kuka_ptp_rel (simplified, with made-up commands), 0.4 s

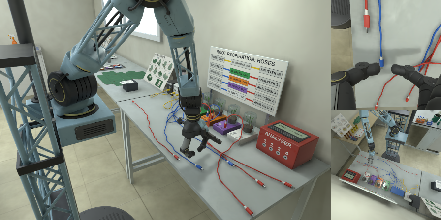R joints 64 44 41 133 95 -28 -138, 496 -238 67, 11 -8 -99, 99 11 10, 21, tips 0 -23 158, 30 125 157, 0 21 160, -30 124 158. Torso joints 608. Base. Camera -23 -839 659, 46 78 -43, 86 -51 0

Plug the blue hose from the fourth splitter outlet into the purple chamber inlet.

PTP_REL {A1 0.97, A2 3.93, A3 -0.35, A4 -1.62, A5 -2.32, A6 -2.07, A7 -2.18}
GRIP(21.9)
SET_torso({t1 0.9})
